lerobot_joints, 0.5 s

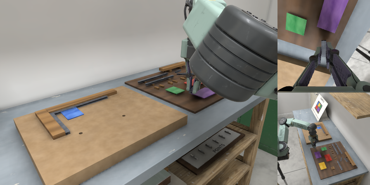R joints -83 107 65 129 63 97 19, 551 77 72, 4 1 -100, -94 -33 -4, 11. Torso joints 597. Base. Camera 174 593 313, 73 -57 -39, -62 -78 -3
{"j1.pos": -83.2, "j2.pos": 106.8, "j3.pos": 64.9, "j4.pos": 129.3, "j5.pos": 63.0, "j6.pos": 96.7, "j7.pos": 18.9, "grip.pos": 9, "t1.pos": 597.1, "forward.pos": 0.0, "left.pos": 0.0, "turn_left.pos": 0.0}

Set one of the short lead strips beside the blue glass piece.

{"j1.pos": -91.4, "j2.pos": 107.5, "j3.pos": 62.8, "j4.pos": 127.7, "j5.pos": 71.5, "j6.pos": 93.3, "j7.pos": 11.3, "grip.pos": 0, "t1.pos": 597.0, "forward.pos": -0.1, "left.pos": 0.1, "turn_left.pos": 0.0}
